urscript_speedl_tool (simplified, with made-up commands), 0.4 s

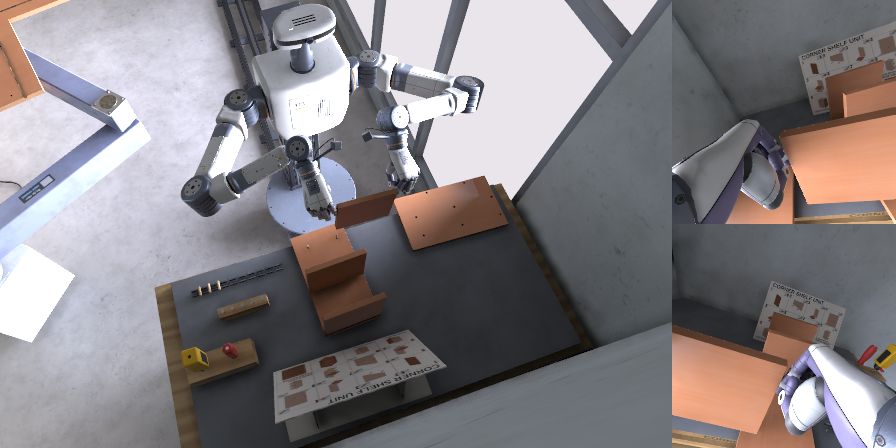R -5 1204 605, 36 92 -17, 12 -23 -97, 0, tips 21 43 81, 18 44 123, 6 44 75, -10 40 66, -23 38 59. L 178 1204 672, -16 92 -37, -55 23 80, 0, tips 21 -44 80, 17 -51 126, 6 -44 74, -10 -40 66, -22 -39 60. Base. Camera 1412, 0 90 43, 100 0 0

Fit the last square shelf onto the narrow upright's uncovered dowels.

right: speedl(in_tool([-0.215, 0.036, -0.069, 0.00, 0.00, 0.00]), a=5)
right: rq_move(255)
right: set_thumb([0.000, 0.000, 0.000])
right: set_index([-0.005, 0.014, 0.006])
right: set_middle([0.000, 0.000, 0.000])
right: set_ring([0.000, 0.000, 0.000])
right: set_little([0.000, 0.000, 0.000])
left: speedl(in_tool([0.209, 0.064, 0.068, 0.00, 0.00, 0.00]), a=5)
left: rq_move(255)
left: set_thumb([0.000, 0.000, 0.000])
left: set_index([-0.001, 0.009, -0.004])
left: set_middle([0.000, 0.000, 0.000])
left: set_ring([0.000, 0.000, 0.000])
left: set_little([0.000, 0.000, 0.000])
set_base([0.000, 0.000, 0.000])
